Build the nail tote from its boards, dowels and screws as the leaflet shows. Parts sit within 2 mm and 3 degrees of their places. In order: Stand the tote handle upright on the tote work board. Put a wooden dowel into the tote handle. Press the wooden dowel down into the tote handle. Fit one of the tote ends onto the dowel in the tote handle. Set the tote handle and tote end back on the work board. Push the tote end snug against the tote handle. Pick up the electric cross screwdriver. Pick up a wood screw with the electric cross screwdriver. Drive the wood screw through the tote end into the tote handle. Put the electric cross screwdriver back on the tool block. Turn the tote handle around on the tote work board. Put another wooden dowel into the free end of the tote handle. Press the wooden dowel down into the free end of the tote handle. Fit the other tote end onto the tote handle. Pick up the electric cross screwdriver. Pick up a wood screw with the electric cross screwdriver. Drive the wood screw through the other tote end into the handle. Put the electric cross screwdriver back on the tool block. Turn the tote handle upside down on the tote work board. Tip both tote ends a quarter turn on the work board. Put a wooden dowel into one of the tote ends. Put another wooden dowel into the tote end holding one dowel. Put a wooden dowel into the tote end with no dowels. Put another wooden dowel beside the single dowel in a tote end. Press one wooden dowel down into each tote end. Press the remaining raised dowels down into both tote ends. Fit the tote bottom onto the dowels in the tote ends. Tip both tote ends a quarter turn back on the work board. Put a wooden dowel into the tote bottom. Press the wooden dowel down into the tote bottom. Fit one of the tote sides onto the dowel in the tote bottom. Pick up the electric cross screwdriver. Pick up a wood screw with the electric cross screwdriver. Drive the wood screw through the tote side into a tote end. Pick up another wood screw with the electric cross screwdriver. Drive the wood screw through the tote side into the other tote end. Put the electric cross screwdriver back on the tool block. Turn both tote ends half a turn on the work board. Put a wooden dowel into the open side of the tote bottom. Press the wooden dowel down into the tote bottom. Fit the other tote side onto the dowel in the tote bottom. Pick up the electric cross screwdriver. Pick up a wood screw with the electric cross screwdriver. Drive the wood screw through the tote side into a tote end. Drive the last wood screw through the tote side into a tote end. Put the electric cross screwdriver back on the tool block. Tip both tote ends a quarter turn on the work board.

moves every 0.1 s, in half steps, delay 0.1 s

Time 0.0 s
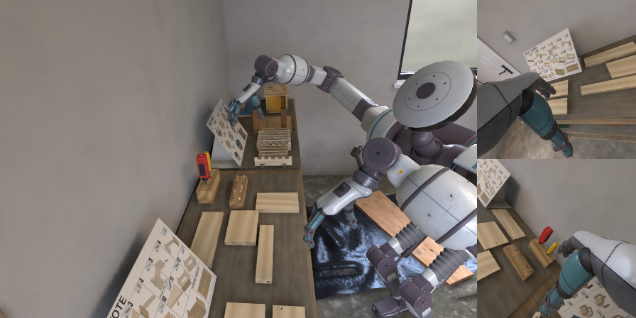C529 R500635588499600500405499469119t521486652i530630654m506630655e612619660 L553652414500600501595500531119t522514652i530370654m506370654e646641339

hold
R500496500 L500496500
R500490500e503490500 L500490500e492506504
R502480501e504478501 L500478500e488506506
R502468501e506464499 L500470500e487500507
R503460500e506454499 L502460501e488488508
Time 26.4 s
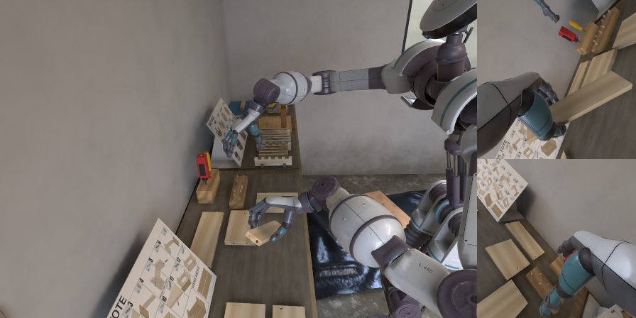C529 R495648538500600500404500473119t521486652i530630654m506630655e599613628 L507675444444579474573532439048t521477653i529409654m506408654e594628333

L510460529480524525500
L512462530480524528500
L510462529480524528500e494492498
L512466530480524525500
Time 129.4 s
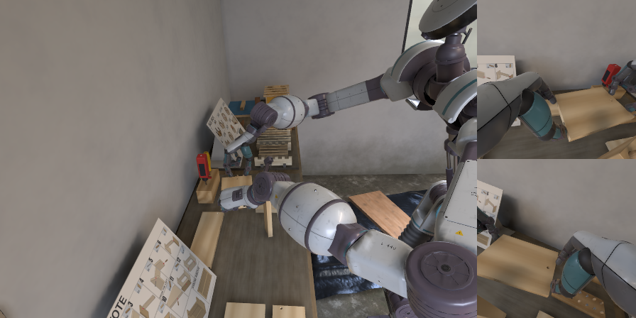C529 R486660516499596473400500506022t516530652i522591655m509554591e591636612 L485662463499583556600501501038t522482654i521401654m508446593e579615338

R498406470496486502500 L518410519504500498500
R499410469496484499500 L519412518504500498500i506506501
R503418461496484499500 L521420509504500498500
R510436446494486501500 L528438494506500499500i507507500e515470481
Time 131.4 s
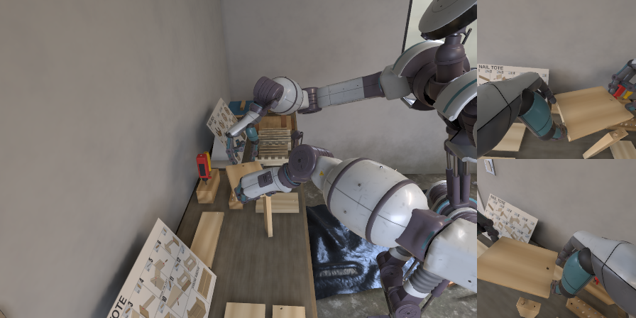C529 R495632491503597474401500490023t515529652i522590655m509554591e574624601 L502635439490582557598500518038t522482654i521401654m508446593e603598319

R567504487494496498500 L559502532504514498500
R568508488495496496500 L562504532504514498500
R563510486495496496500 L555506531504514498500t503500499
R551512485 L545510531504512498500i507510499
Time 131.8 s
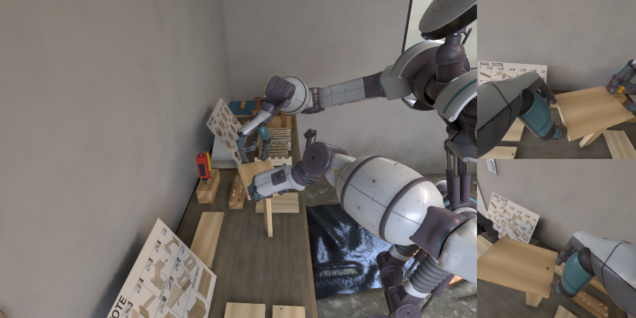C529 R506633492503596473400501492023t515529652i522590655m509554591e578627605 L512635440492582556599499516038t522482654i521401655m508446593e607596317

R534516484494494498500e512510507 L529516528504512498500
R518520481 L517520527
R509518479 L508518525
R505514478 L504514524
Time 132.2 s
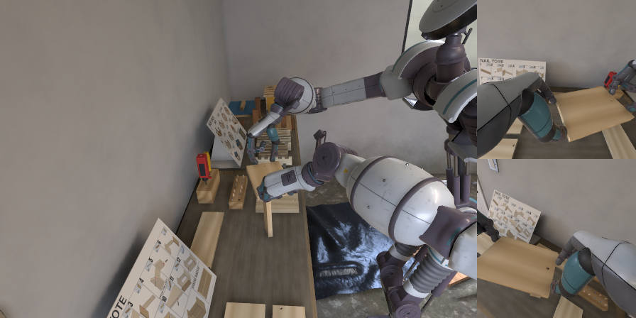C529 R512636493504596473400502493023t515529652i522590655m509554591e581628608 L518638441493583556599498515039t522483653i521402654m508446593e610596316

R505510478 L504510524i508510500
R505510478 L506510525t503498501
R506508479 L507508523
R506506479 L506506525
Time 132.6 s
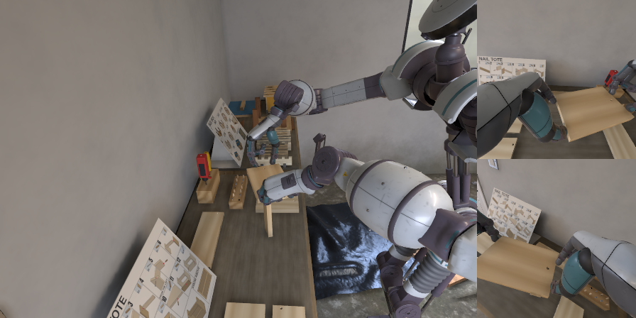C529 R512639493504596473400502493023t515529652i522590655m509554591e582629608 L518640441494583556599498515039t522483653i521402654m508446593e610597316

hold
L504504524
R506504477
hold
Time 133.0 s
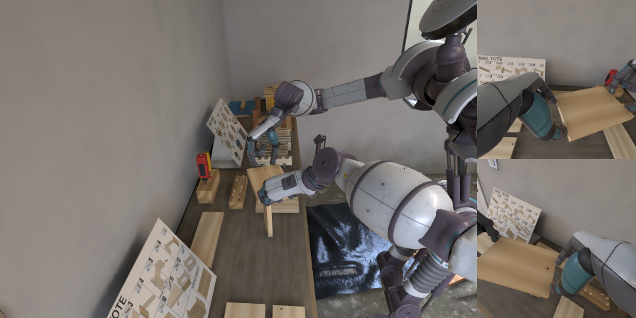C529 R512639493504596473400502493023t515528653i522590655m509554591e583629608 L518641441494583556599497515039t522483654i521402654m508446593e610597316

hold
hold
hold
Lt503498500
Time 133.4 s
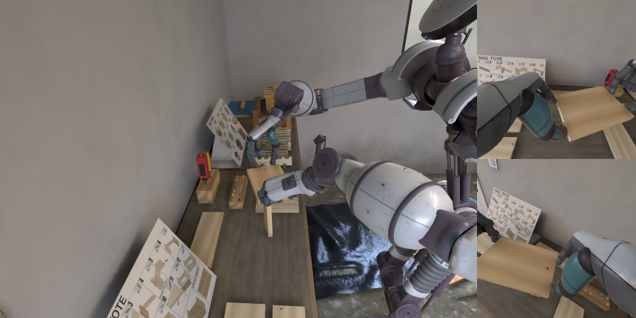C529 R512639493504596473400502493023t515528652i522590655m509554591e583629608 L518641441494583556599497515039t522483654i521402654m508446593e610597316

hold
hold
hold
hold
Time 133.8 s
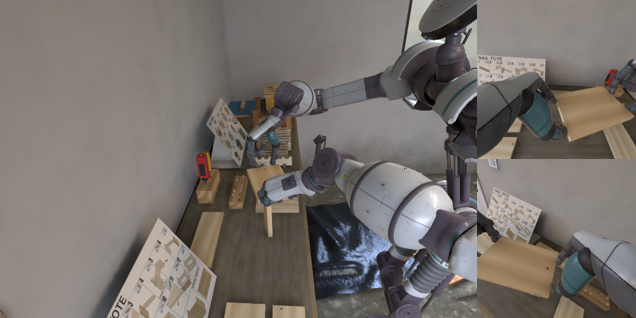C529 R512639493504596473400502493023t515528652i522590655m509554591e582629608 L518641441494583556599497515039t522483654i521401654m508446593e610597316

R505506478 L504504524
R505508478 L504506524i507510501
R506510477 L504508524
R506512477 L503508525t503498499
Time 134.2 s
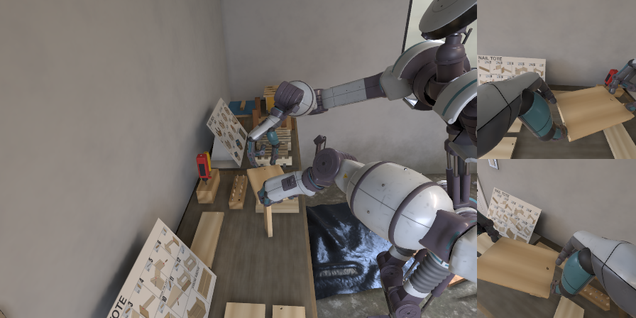C529 R512639493504596473400502493023t515528653i522590654m509554591e583630608 L518641441494583556599498515039t523483654i521401655m508446593e610597316

hold
Li508511500
R505508478 Lt503498500
hold
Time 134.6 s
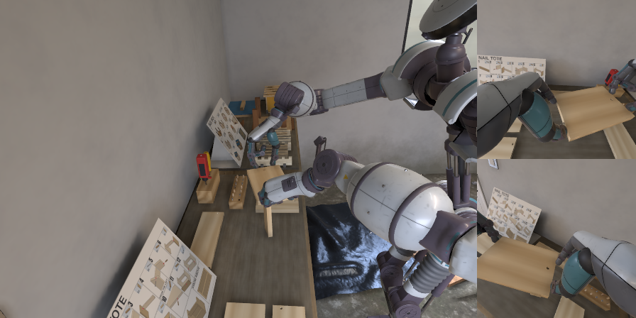C529 R512640493504596473400502493023t515528652i522590654m509554591e583630608 L518642441493583556599498515038t522482653i521401655m508446593e610597316

Li508511499
Li507511499
Li507511499
hold
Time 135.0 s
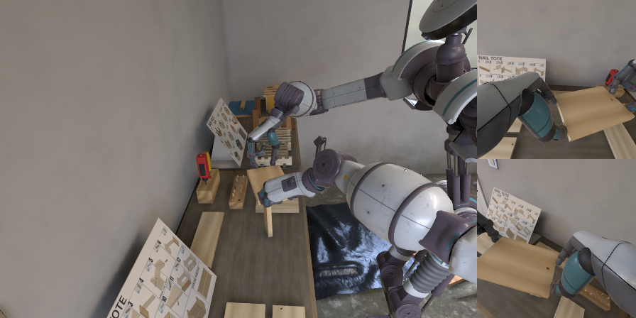C529 R512640493504596473400502493023t515528652i522590654m509554591e583630608 L518642441493583556599498515038t523482653i522402655m508446593e610597316

Lt502498501
hold
hold
hold
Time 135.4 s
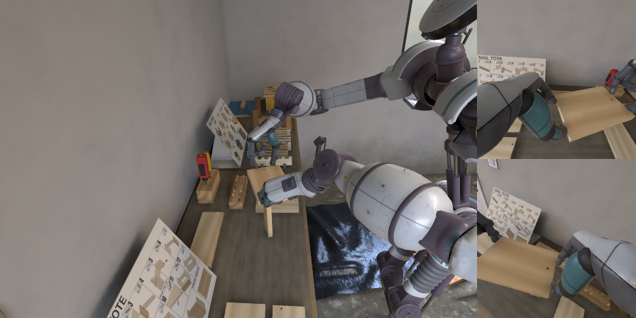C529 R512640493504596473400502493023t515528652i522590654m509554591e583630608 L518642441493583556599498515038t522482653i522402654m508446593e610597316

hold
hold
Lt503499500
hold
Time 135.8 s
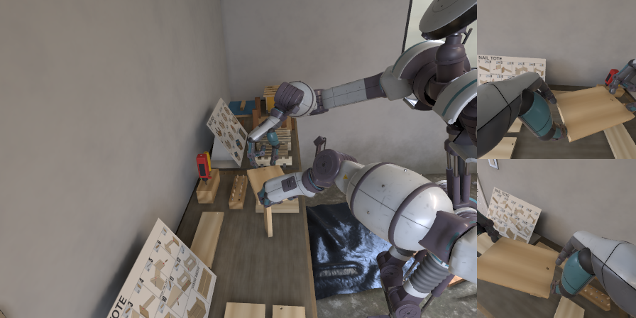C529 R512640493504596473400502493023t515528652i522590654m509554591e583630608 L518642441493583556599498515037t522482654i522402654m508446593e610597316

Li507510500
hold
hold
hold
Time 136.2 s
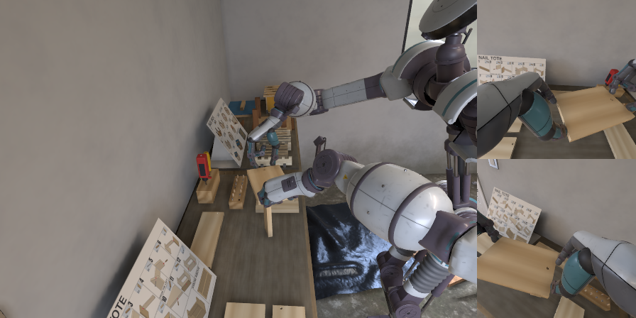C529 R512640493504596473400502493023t515528652i522590654m509554591e583630608 L518642441493583556599498515038t523482654i522402654m508446593e610597316

R506508477 Lt503500500
R506510477 L506504525
L506506525
R506512477
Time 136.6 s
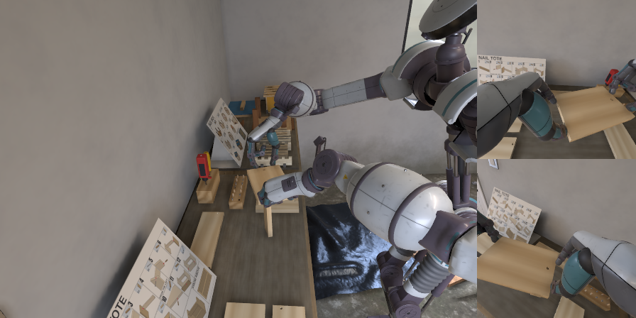C529 R512640493504596473400502493023t515528652i522590654m509554591e583630608 L518642441493583556599498515038t523482654i522402654m508446593e610597316

R506514477 L503508525
hold
R505514478 Li506509501
hold
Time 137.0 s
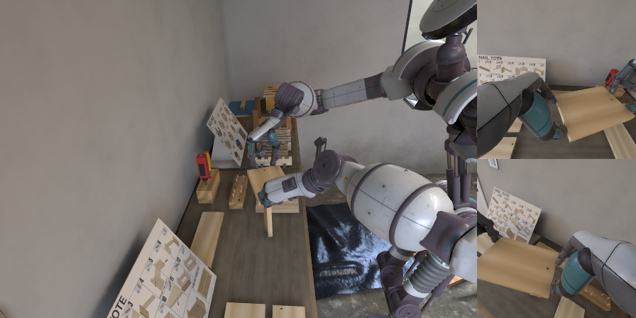C529 R512640493504596473400502493023t515528652i522590654m509554591e583630608 L518643441493583556599498515038t523482653i522402654m508446593e610597316

hold
Lt502500499
hold
hold
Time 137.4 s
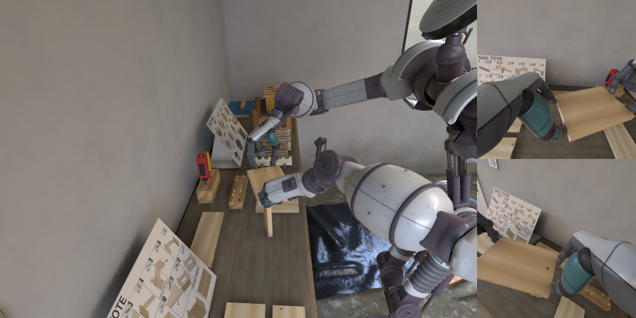C529 R512640493504596473400502493023t515528652i522590654m509554591e583630608 L518642441493583556599498515037t523482653i521402655m508446593e610597316

Lt502501500i507509500
hold
hold
Lt502501501i507509499
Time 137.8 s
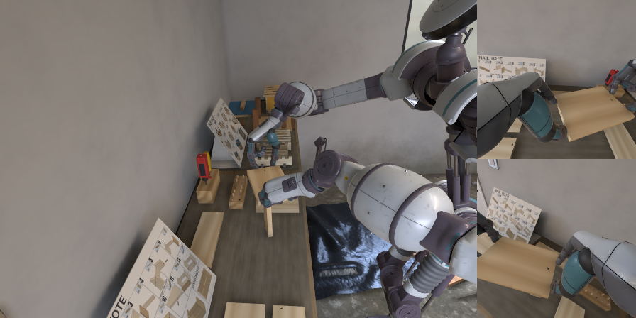C529 R512640493504596473400502493023t515528653i522590654m509554591e583630608 L518642441493583556599499515038t522482652i521402655m508446593e610597316

hold
Li507508499
hold
hold
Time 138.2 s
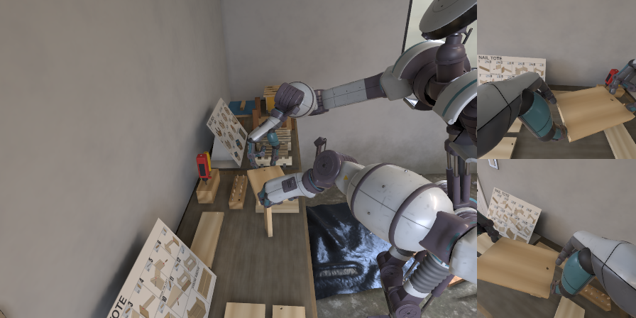C529 R512640493504596473400502493023t515528653i522589654m509554591e583630608 L518643441493583556599498515038t522483653i521402654m508446593e610597316

hold
hold
Li506508501
hold
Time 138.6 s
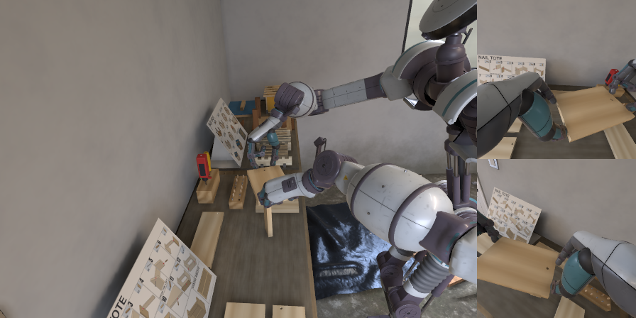C529 R512640493504596473400502493023t515528653i522589654m509554591e583630608 L518643441493583556599498515038t522483653i521402654m508446593e610597316

Li507508501
hold
hold
hold
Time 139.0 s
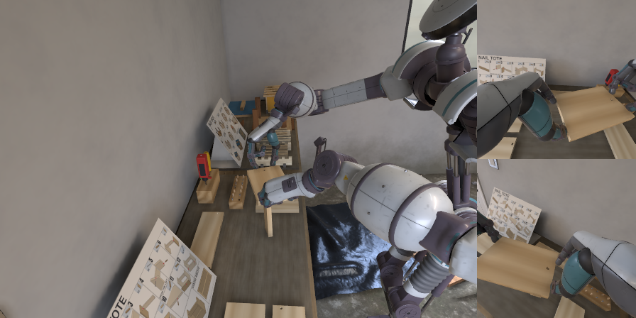C529 R512640493504596473400502493023t515528653i522590654m509554591e583630608 L518643441493583556599498515038t522482653i521402655m508446593e610597316

hold
hold
hold
hold
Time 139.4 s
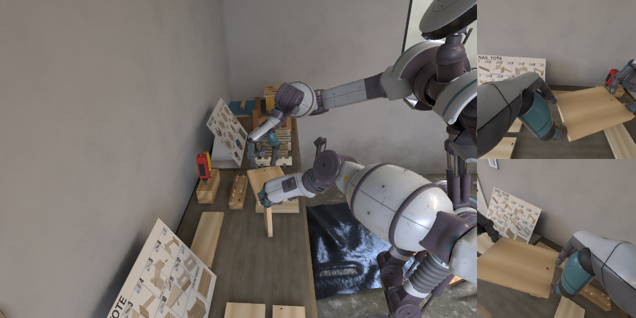C529 R512640493504596473400502493023t515528653i522590654m509554591e583630608 L518643441493583556599498515038t522482653i521402655m508446593e610597316

hold
hold
hold
Lt503502500
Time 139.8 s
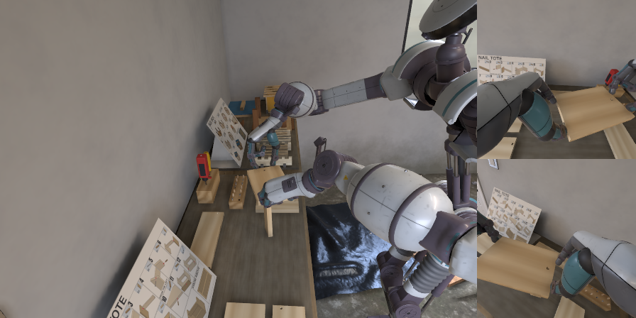C529 R512640493504596473400502493023t515528653i522590654m509554591e583630608 L518643441493583556599498515038t522482653i521402655m508446593e610597316

hold
hold
hold
hold
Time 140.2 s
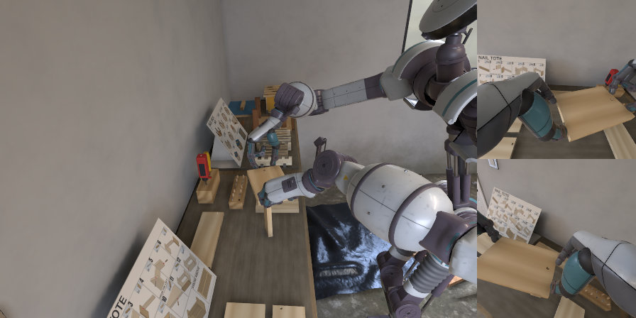C529 R512640493504596473400502493023t515528653i522590654m509554591e583630608 L518643441493583556599498515038t522483653i521402655m508446593e610597316

hold
hold
hold
hold
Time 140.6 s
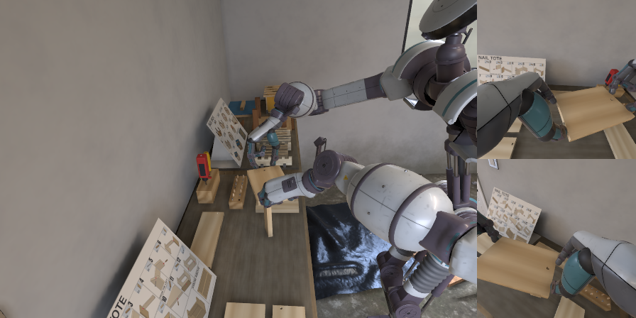C529 R512640493504596473400502493023t515528653i522590654m509554591e583630608 L518643441493583556599498515038t522483653i521402655m508446593e610597316

hold
hold
Li507509501
Lt502500501
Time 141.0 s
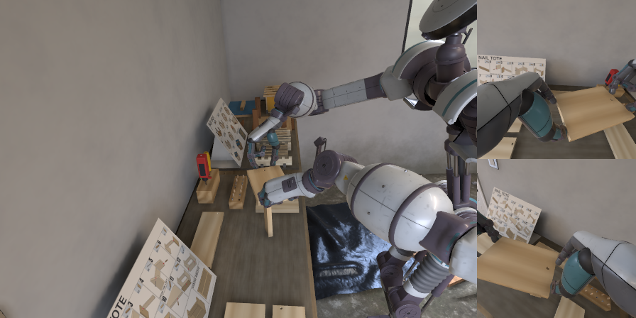C529 R512640493504596473400502493023t515528653i522590654m509554591e583630608 L518643441493583556599498515039t522483653i521402655m508446593e610597316

hold
hold
hold
Lt503500500
